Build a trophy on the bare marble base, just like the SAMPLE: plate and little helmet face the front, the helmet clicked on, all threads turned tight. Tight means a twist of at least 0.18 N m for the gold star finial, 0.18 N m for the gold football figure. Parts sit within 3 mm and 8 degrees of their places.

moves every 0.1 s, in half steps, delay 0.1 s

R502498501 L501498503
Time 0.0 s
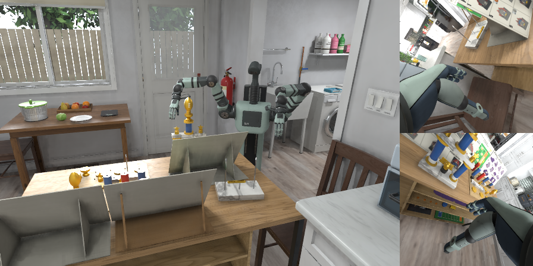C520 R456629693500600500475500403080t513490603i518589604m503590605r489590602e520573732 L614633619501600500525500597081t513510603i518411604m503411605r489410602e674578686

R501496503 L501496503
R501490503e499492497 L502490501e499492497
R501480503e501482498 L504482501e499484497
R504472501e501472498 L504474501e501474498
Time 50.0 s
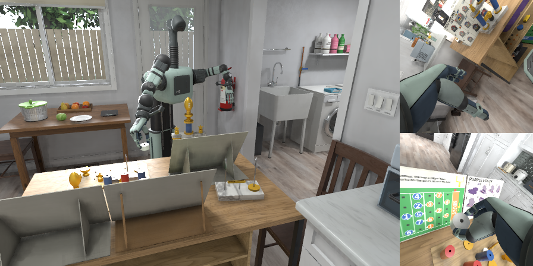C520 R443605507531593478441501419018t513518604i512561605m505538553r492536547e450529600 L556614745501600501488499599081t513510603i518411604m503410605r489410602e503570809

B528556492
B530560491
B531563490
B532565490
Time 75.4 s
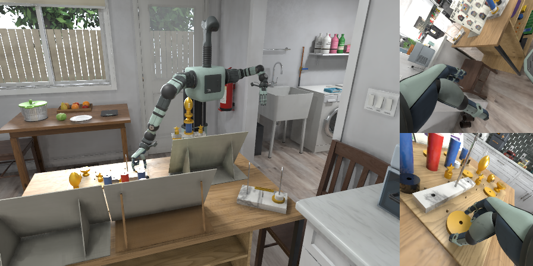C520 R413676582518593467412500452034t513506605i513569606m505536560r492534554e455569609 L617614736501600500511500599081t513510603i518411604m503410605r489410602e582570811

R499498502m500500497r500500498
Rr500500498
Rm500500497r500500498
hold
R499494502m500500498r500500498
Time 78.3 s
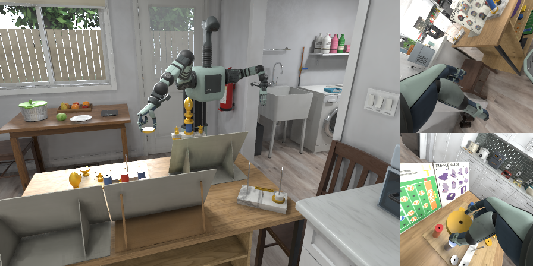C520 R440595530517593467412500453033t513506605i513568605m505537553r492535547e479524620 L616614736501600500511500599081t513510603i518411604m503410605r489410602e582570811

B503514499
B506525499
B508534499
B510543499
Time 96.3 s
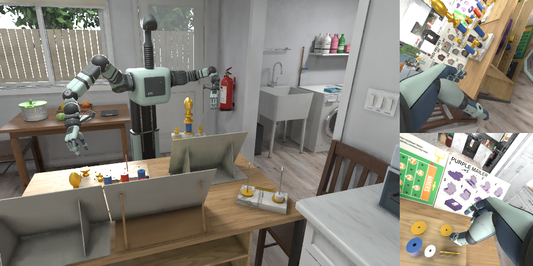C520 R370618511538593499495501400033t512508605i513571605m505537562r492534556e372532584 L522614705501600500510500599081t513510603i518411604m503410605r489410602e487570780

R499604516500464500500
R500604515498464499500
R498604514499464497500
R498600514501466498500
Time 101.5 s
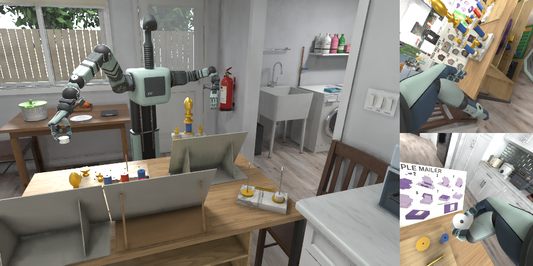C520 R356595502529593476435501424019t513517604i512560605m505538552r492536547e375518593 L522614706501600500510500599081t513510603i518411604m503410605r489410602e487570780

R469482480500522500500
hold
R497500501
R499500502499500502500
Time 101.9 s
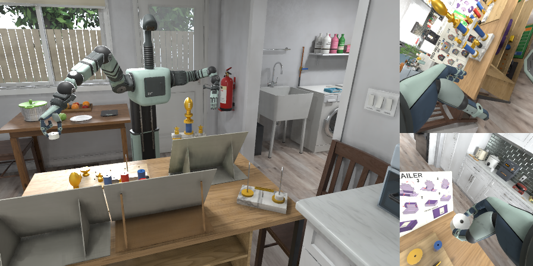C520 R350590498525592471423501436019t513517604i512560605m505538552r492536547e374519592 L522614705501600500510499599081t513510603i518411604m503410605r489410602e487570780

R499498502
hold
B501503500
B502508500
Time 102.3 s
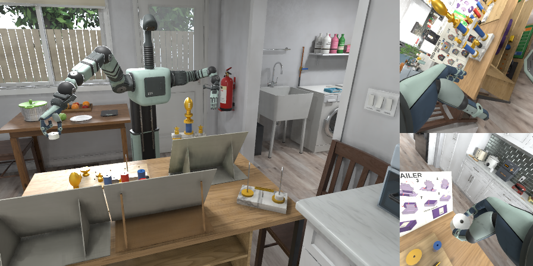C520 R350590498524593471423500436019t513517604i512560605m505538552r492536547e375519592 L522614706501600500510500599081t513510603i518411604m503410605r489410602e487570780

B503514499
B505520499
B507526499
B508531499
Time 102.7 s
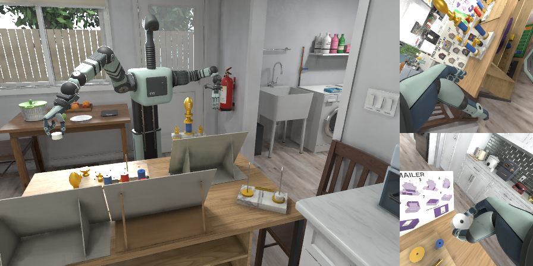C520 R354591499525593471423501436019t513517604i512560605m505538552r492536547e380519594 L526614707501600501511499599081t513510603i518411604m503410605r489410602e492570782

B509536499
R501498504 B510542499
B511547499
B513551498
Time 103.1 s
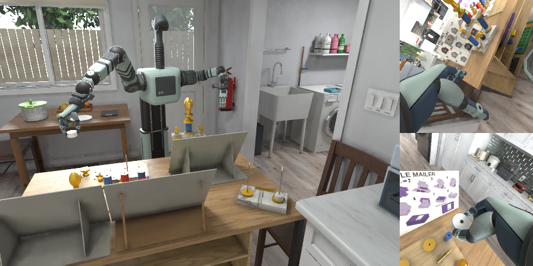C520 R368591505524593471423501436019t513517604i512560605m505538552r492536547e394519599 L541614712501600501511499599081t513510603i518411604m503410605r489410602e507570787

B514554498
B515558498
B515562498
B516565498
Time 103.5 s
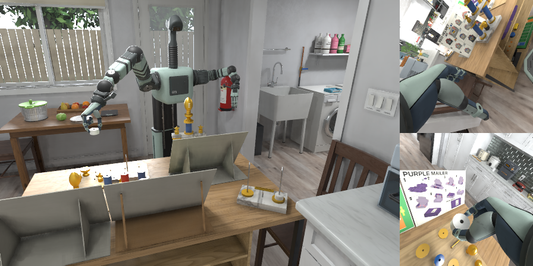C520 R389590513524593471423500436019t513517604i512560605m505538552r492536547e415519607 L563614719501600500511499599081t513510603i518411604m503410605r489410602e529570794

Rt499511498 B517567498
B517569498
B518571498
B518571497
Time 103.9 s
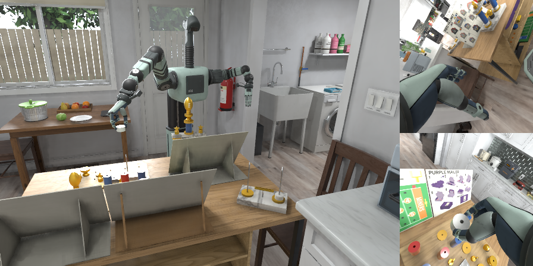C520 R415590523524593471422500437019t512517604i512560605m505538552r492536547e442519617 L590614728501600500512500599081t513510603i518411604m503410605r489410602e557570803

B518572497
B518572498
B518572498
B518570498
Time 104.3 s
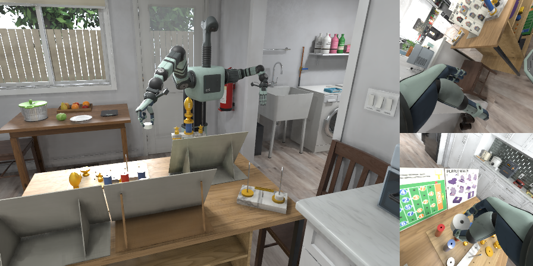C520 R443590534524593471422500438019t511517604i512559605m505538552r492536547e471519627 L620614737501600500513500599081t513510603i518411604m503410605r489410602e587570813

B517569497
Rt502511498 B517568498
B516566498
B516563498
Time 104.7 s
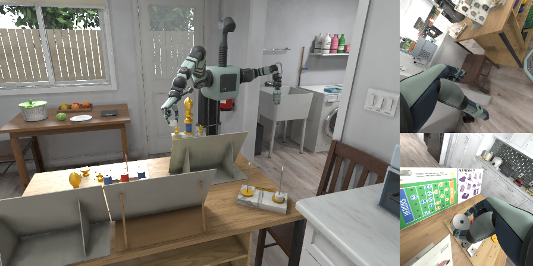C520 R471590544523593471421500438019t511517604i512559605m505538552r492536547e498519637 L649614746501600500513500599081t513510603i518411604m503410605r489410602e616570822

B515559498
B514555498
B513551498
B512547498
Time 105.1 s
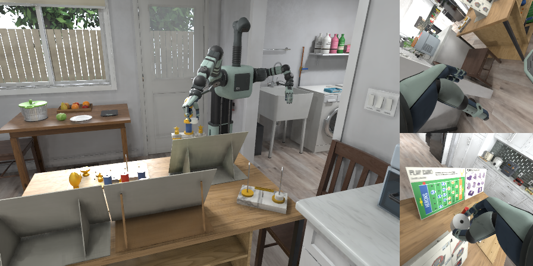C520 R495590552523593470421500438019t512516604i512559605m505538552r492536547e523519645 L674614754500600500514500599081t513510603i518411604m503410605r489410602e641570829

B510543499
B509537499
B508532499
B507527499
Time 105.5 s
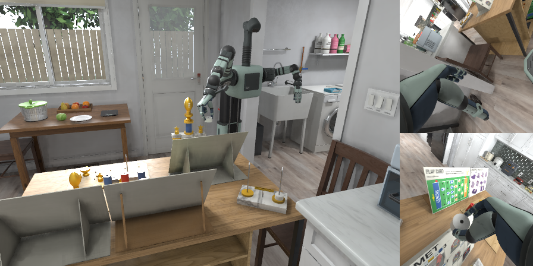C520 R512590558523593470421500439019t512516604i512559605m505538552r492536547e540519651 L692614759500600500514500599081t513510603i518411604m503410605r489410602e659570835

B505521499
B504515499
B502509500
B502504500
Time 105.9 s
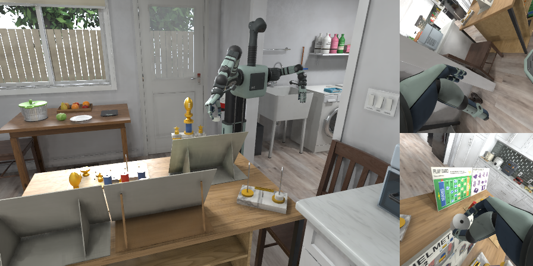C520 R520590561523593470421500439019t512516604i512559605m505538552r492536547e549519654 L701614762500600500515500599081t513510603i518411604m503410605r489410602e669570837

B505501499
B514501498
B523502497
B533503495
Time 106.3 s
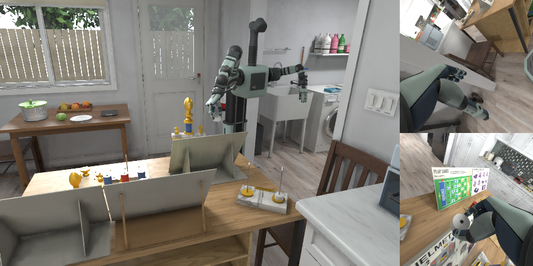C520 R521590561523592470421500439019t512516604i512559605m505538552r492536547e551519653 L702614760501600500515500599081t513510603i518411604m503410605r489410602e671570835

B541504494
B548505493
B553506492
B557506491
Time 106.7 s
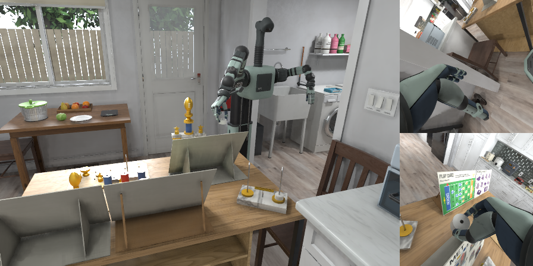C520 R528590548523593470420500441019t512516604i512559605m505538552r492536547e559519640 L713614745501600500516500599081t513510603i518411604m503410605r489410602e682570821

B559506491
B560506491
B560506491
B558505491
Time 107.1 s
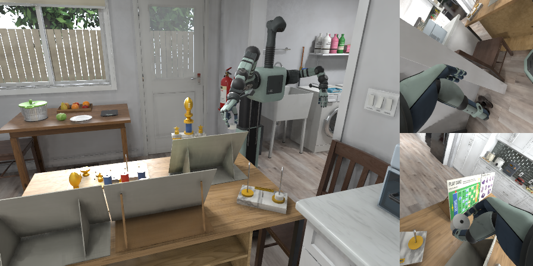C520 R538590530522593469418500443019t512516604i512559605m505538552r492536547e571519622 L727614722501600500519500598081t513510603i518411604m503410605r489410602e699570799

B554505492
B549505493
B543505494
B535504495
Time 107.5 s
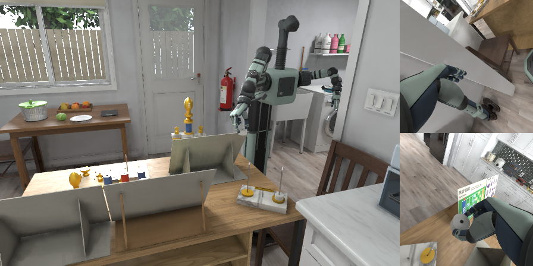C520 R546590512521593469417500445019t512516604i512559605m505538552r492536547e582519604 L740614700501600501521499598081t513510603i518411604m503410605r489410602e714570778

B526503496
B517501497
hold
hold
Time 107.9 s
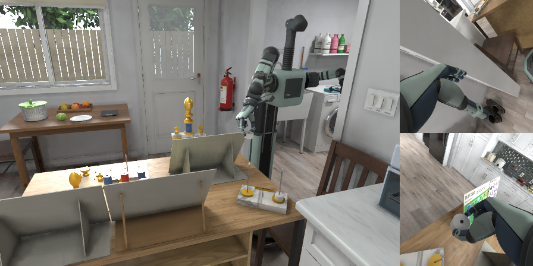C520 R551590503520593469416500446019t512516604i512559605m505538552r492536547e587519595 L747614688500600501523499597081t513510603i518411604m503410605r489410602e721570767

hold
hold
hold
hold
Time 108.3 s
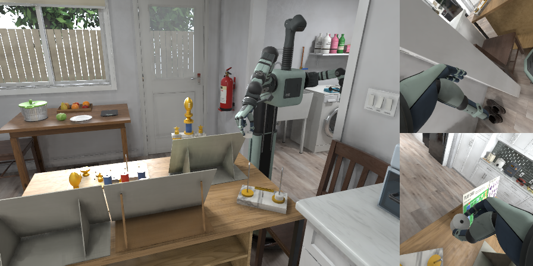C520 R550590504521592468416500446019t512516604i512559605m505538552r492536547e587519594 L746614689501600500523500597081t513510603i518411604m503410605r489410602e721570767

hold
hold
hold
Rt500512498
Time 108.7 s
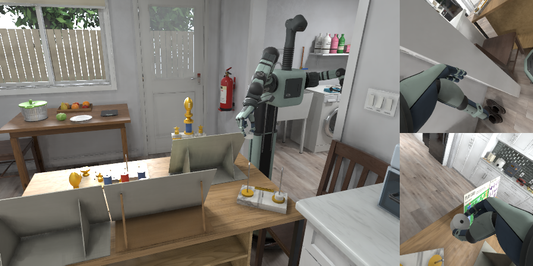C520 R550590503521593469416500446019t512516604i512559605m505538552r492536547e587519594 L747614688501600500523499597081t513510603i518411604m503410605r489410602e721570766

hold
R506512508500506500500
R516536524500520500500
R522558536500530500500
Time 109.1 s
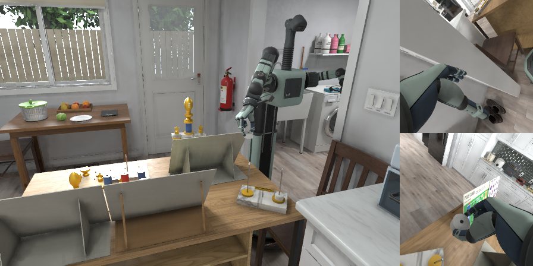C520 R551591504520593468415500447019t512516604i512559605m505538552r492536547e588519594 L747614688501600500523500597081t513510603i518411604m503410605r489410602e721570767

R521570538500534500500
R519578533500534500500
R515582526500534500500
R512582521502530501500
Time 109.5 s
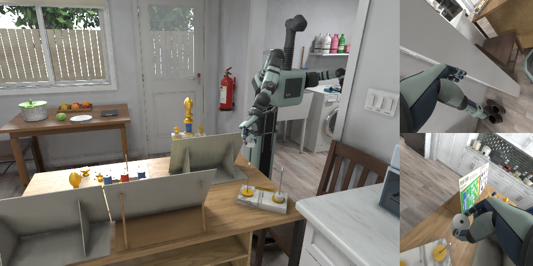C520 R555605511513593464405501468019t512516604i512559605m505538552r492536547e596523591 L747614688501600500523500597081t513510603i518411604m503410605r489410602e721570766

R510576516501524503500
R505558510499516502500
R500530506
R499506504
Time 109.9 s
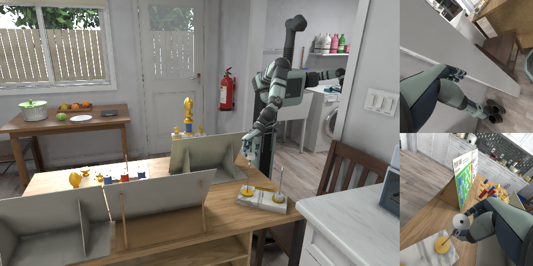C520 R557621514505593463401500485019t512516604i512559605m505538552r492536547e600532586 L747614688501600500523500597081t513510603i518411604m503410605r489410602e721570767

hold
hold
hold
hold
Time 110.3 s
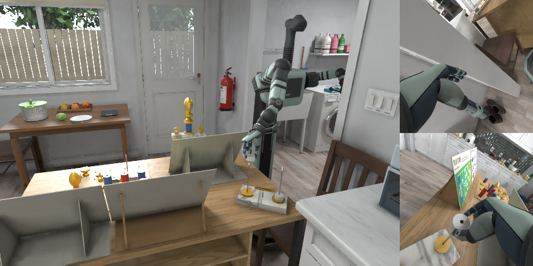C520 R557622514505593463401500486019t512516604i512559605m505538552r492536547e600533586 L747614689501600500523500597081t513510603i518411604m503410605r489410602e721570767

R498500499
R498498499
hold
hold
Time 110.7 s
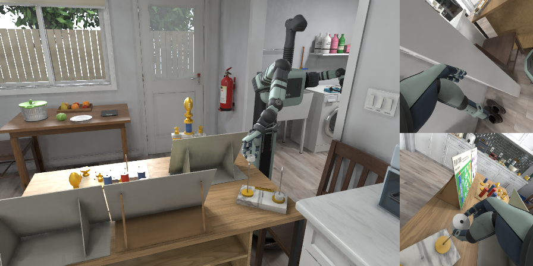C520 R557622514505593463401500486019t512516604i512559605m505538552r492536547e600533586 L747614688501600500523500597081t513510603i518411604m503410605r489410602e721570767

hold
R496506505499500497500
R495512509497500495500
R495514509
R496512505
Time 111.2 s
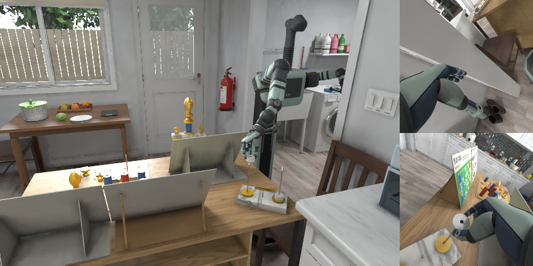C520 R557623514507592462401502486019t512516604i512559605m505538552r492536547e599533585 L747614688501600500523500597081t513510603i518411604m503410605r489410602e721570767

R497516501
R498516499
R497510501
hold
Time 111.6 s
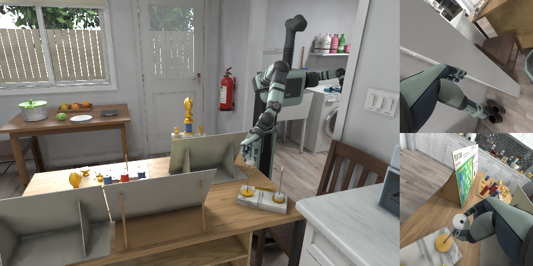C520 R557627514507592462401502486019t512516604i512559605m505538552r492536547e599535585 L747614688501600500523500597081t513510603i518411604m503410605r489410602e721570767

hold
hold
R499500502
R499506502
R500534500
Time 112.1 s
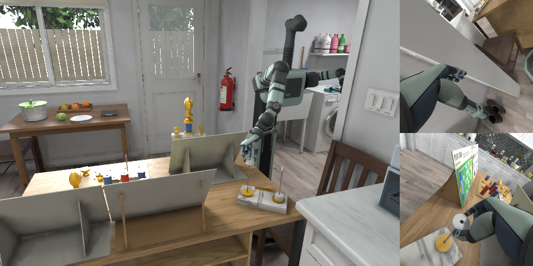C520 R557627515507592462401502486019t512516604i512559605m505538552r492536547e599535584 L747614688501600500523500597081t513510603i518411604m503410605r489410602e721570767

R500564500
R499582502e505570477
R498584499
R499584502
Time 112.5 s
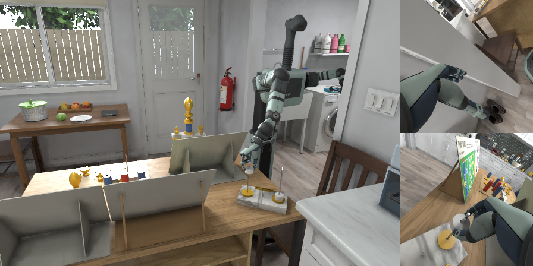C520 R557640514507592462401502486019t512516604i512559605m505538552r492536547e599544581 L747614688501600500523500597081t513510603i518411604m503410605r489410602e721570767

R499582502
R499580502
R500576500
R500558500
